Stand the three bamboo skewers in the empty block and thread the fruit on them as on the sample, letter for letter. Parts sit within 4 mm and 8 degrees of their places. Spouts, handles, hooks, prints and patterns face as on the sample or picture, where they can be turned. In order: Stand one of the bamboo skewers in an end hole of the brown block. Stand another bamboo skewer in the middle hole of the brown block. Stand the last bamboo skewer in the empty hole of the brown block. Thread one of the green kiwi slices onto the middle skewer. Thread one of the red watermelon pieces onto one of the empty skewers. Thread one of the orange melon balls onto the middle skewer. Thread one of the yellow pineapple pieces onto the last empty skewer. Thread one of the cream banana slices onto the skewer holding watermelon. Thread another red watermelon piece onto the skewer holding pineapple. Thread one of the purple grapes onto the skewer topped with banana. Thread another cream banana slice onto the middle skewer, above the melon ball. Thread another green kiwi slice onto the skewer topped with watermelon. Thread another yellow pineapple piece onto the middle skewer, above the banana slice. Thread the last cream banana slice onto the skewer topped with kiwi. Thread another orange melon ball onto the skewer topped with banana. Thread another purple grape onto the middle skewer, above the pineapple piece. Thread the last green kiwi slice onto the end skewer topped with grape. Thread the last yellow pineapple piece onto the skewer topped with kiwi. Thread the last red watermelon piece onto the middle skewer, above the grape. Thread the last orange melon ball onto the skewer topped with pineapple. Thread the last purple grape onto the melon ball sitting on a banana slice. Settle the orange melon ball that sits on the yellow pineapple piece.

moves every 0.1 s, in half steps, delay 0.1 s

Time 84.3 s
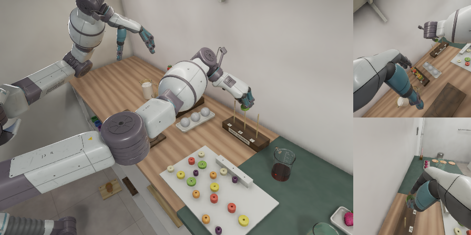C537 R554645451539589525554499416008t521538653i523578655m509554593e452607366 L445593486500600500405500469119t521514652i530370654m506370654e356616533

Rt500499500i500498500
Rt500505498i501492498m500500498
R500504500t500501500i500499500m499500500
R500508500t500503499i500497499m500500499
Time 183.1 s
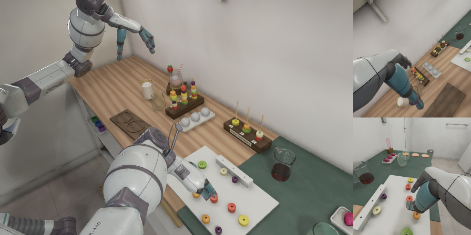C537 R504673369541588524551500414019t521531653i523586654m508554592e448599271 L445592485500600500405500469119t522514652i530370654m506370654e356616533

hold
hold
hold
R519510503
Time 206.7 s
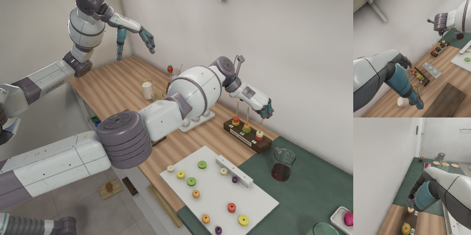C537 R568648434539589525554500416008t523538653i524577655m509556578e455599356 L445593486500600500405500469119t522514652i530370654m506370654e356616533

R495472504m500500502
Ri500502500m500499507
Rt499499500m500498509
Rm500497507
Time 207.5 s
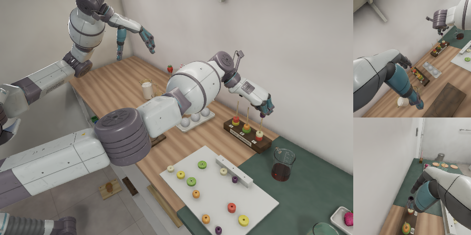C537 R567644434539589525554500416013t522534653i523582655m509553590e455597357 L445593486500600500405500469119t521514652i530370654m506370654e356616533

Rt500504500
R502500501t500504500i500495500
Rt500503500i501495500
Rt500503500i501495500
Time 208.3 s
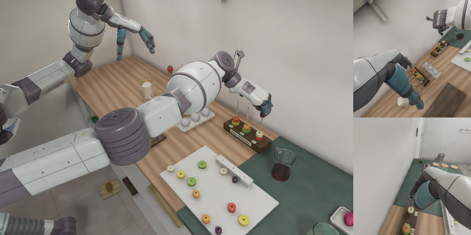C537 R567644434539589525554500416000t522543653i524571655m508554593e454597357 L445593486500600500405500469119t521514652i530370654m506370654e356616533

R500514500t501508498i502491497m500500498
R500520500t500501500i500499500m500500501
R500522500i500502500m500500501
R500526500t499500500i499500500m500500501
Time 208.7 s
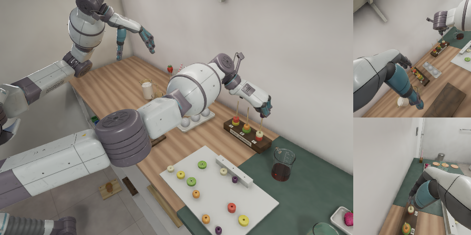C537 R567646434539588525554500416000t523546653i525567654m508554592e455598357 L444592486500600500405500469119t521514652i530370654m506370654e356616533

R502526501t499504499i500496499m500500497
R504524502t499508497i501492497m501499496
Ri501492497m501500496
Rt499507498i501493498m500500496
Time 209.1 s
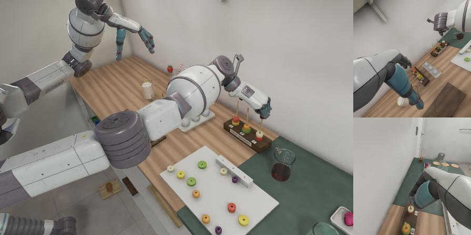C537 R567647434540588525554500416000t523548652i525567654m509554589e455599356 L444592486500600500405500469119t522514652i530370654m506370654e356616533

Rt499507498m500500496
R502524501t499509498i501490497m500500496
R500542500t499507498i501492497m500500496
R500564500t499504499i501494498m500500496
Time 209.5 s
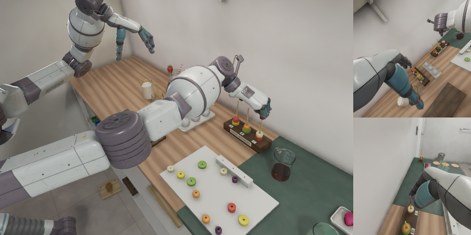C537 R567648434540588525554500416000t524549652i525566654m509554585e455599356 L444592486500600500405500469119t521514652i530370654m506370654e356616533

R500584500t498502499i500497499m500500496
R499598502t497501499i500498499m500501497
R501592503t497501500i500499500m500501499
R499578502t497501500i500499500m500501502
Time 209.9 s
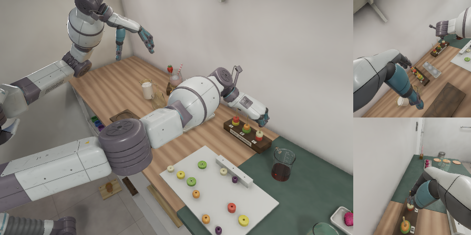C537 R567660433540588525554500416000t524546652i525566654m509555581e456604355 L444592485500600500405500469119t522514652i530370654m506370654e356616533

R500560500t498504499i501497499
R500542500t498505498i501496498m500501500
Rt498504499i500498499m500500499
Ri500497499
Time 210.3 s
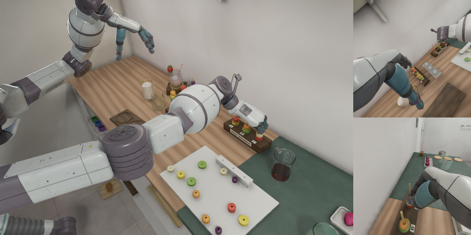C537 R566667433540588525554499416000t525547652i525566654m509556582e456608355 L444592485500600500405500469119t522514652i530370654m506370654e356616533

Rt498507498i501493498
Rt498510497i501490497m500500499
Rt498509497i501491497m500500498
R502518501t499504499i500496499m500500499
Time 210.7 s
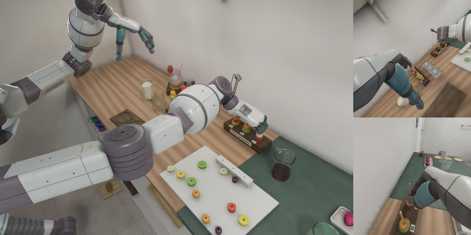C537 R566667433540588525554499416000t525547652i525566654m509555581e456608355 L444592485500600500405500469119t521514652i530370654m506370654e356616533

R502510501t500499500i500501500m500500501
R502504501
R502498501t500499500i500502500
R500482500t500499500
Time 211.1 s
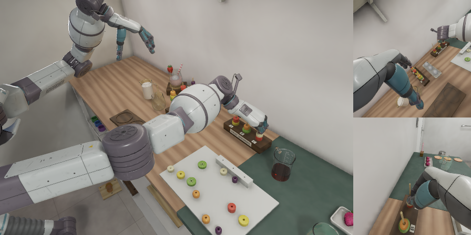C537 R567667433539588525554500416000t525545653i525567654m509555581e456608355 L445593486500600500405500469119t521514652i530370654m506370654e356616533

R500464500t500498500i500502500
R498434499t499495500i499506500m500500501
R498406499t498491500i498511500m500499506
R480406494500496500500t498488501i498514501m500500505
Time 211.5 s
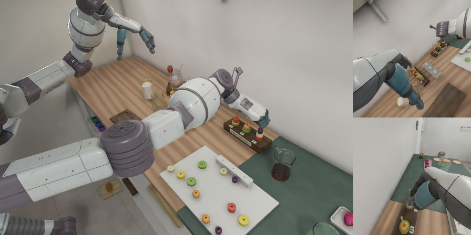C537 R567654433539588525555500416003t524540653i524573654m509555583e456601354 L445593486500600500405500469119t522514652i530370654m506370654e356616533

R451432481499488502500t498490501i498512501m500502505
R425476467500480500500m500501504
R409508459500474500500t499497500i500504500
R398534458499472502500i500502500
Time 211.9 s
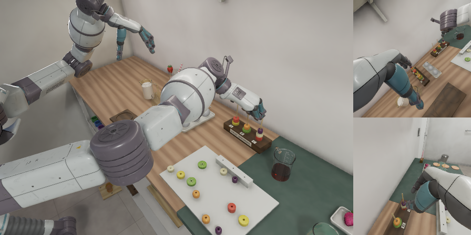C537 R556646429538588528562499422019t522531654i523585655m509556589e458594340 L444593486500600500405500469119t521514652i530370654m506370654e356616533

R394538460501472503500m500500502
R393540462501470503500
R394540460500470504500m500499502e492502390
R395540459498472504500e488504401
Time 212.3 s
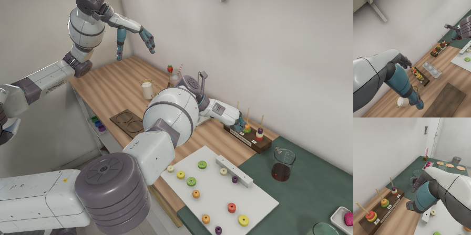C537 R534653421531588535576498436020t522530653i523586655m509556591e459594314 L445593486500600500405500469119t521514652i530370654m506370654e356616533

R395540459501472503500e486508407
R394542460501470503500m500499501e481512407
R396538461501470503500
R396538461499470502500
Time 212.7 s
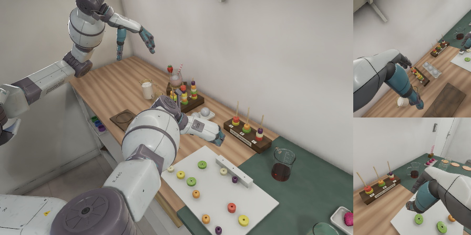C537 R513660413524588541588499452019t522530653i523586655m509554593e456595294 L445592486500600500405500469119t521514652i530370654m506370654e356616533

R394540460498472504500
R394540460500472504500e473516423
R396540461501470503500e469514421
R396538461499470502500e469518430
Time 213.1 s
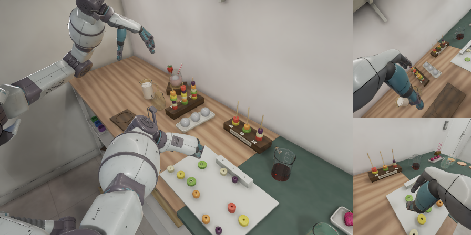C537 R491667405515589544595499470019t522530653i523586655m509554593e451599278 L445593486500600500405500469119t521514652i530370654m506370654e356616533

R398538462499472502500e469522434
R413532468501476503500e471520444
R436524475501482503500e477514458
R463514485
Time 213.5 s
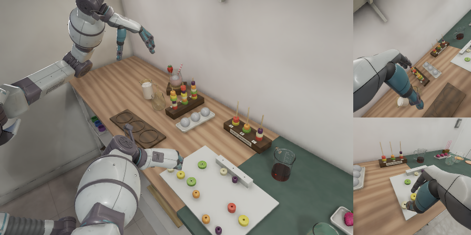C537 R472673398507589546599499487019t522530653i523586655m509554593e445602265 L445592486500600500405500469119t521514652i530370654m506370654e356616533

R485510494499494502500
hold
hold
R501500503
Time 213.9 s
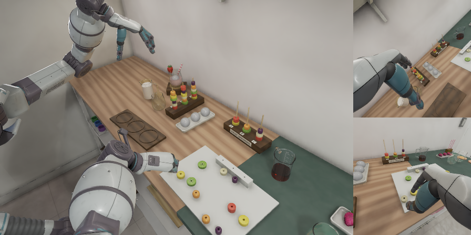C537 R469675397504589546600500491019t522530653i523586655m509554593e443603262 L445593486500600500405500469119t521514652i530370654m506370654e356616533

R503506511
R508514524
R512524533
R513528536502500501500
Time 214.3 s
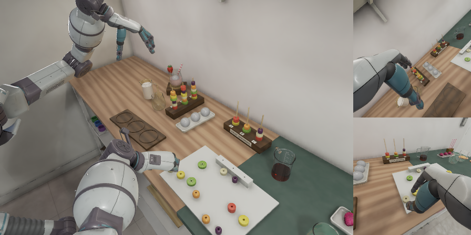C537 R470677400504589546600500491019t522530653i523586655m509554593e444604264 L444592485500600500405500469119t521514652i530370654m506370654e356616533

R509532525
R504532514
R503528504e505512512
R500524500e503508504
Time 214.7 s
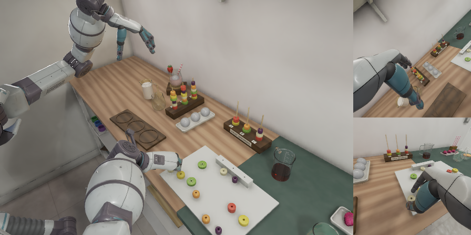C537 R471683405504589546600500491019t522530653i523586655m509554593e448608270 L445593486500600500405500469119t521514652i530370654m506370654e356616533

R500514500e501506503
Re500504500
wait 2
R500502500t499504500i500496500
Rt499506500i500494500
Rt500506500
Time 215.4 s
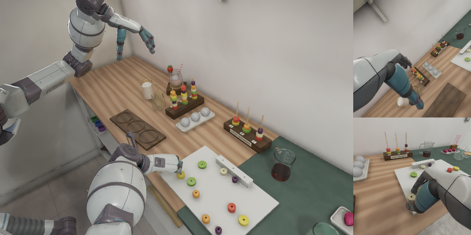C537 R471686405504588547600500491019t522531653i523586655m509554593e448609270 L445593486500600500405500469119t521514652i530370654m506370654e356616533

Rt500500499i501494500
Ri501494500
R500500500t499502499i500498499
R504482502t500513498i501491497m500500498
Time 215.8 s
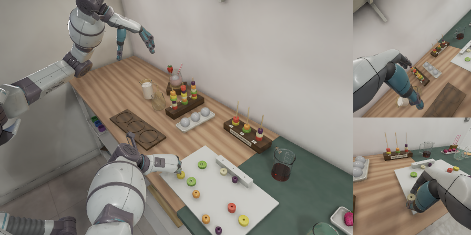C537 R471686405504588547600500491014t522532653i523580655m509554593e448609270 L445593486500600500405500469119t521514652i530370654m506370654e356616533

R512460507500502500500t502523494i503483494m500499496
R537444520500512500500t503526493i504478493
R562442533500522500500t502517495i502484495m500500496e521466554
R581446545500528500500t502512497i501488496m500500496e528462571
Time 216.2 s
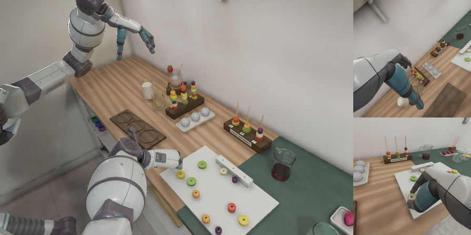C537 R475679406506588547599500488010t521536653i524579655m509553590e449606272 L445592485500600500405500469119t522514652i530370654m506370654e356616533

R589452549500530500500m500500496
R592460548498532499500t502515496i502485496m500500496
R592456548498532499500t502518495i503483495m500500496
R590458547498532499500t502521494i503480494m500500496e522480588
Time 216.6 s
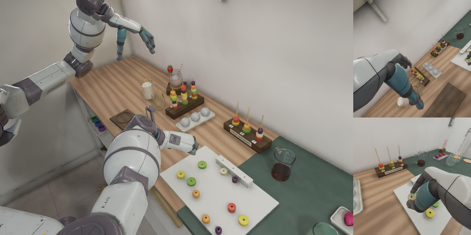C537 R493669416515588544595501468010t522536653i523579654m509553585e454600287 L445593486500600500405500469119t521514652i530370654m506370654e357616532

R592456548501532498500t503523493i504478492m500500496e518480591
R591458550501532498500t503525492i504475491m500501497e514478593
R591460550499530497500e512486601
R594458549499530497500i504476492m500502499e509488604
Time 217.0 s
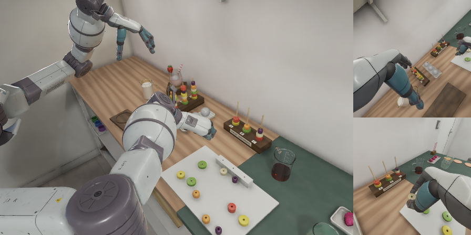C537 R512661425524588540585501448010t522536653i524578654m509554580e458596305 L445593486500600500405500469119t521514652i530370654m506370654e356616532

R592460548499532497500
R594458549501532498500
R592458548501532498500
R592458548499530497500
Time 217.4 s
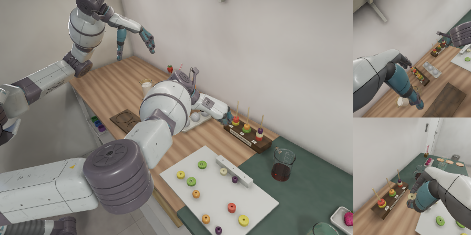C537 R531652435532589534572501430010t522536653i524578655m509556579e459594327 L445593486500600500405500469119t522514652i530370654m506370654e356616533

R586462547499528497500
R567470535499522497500
R546480524499516497500
R524488510500510496500
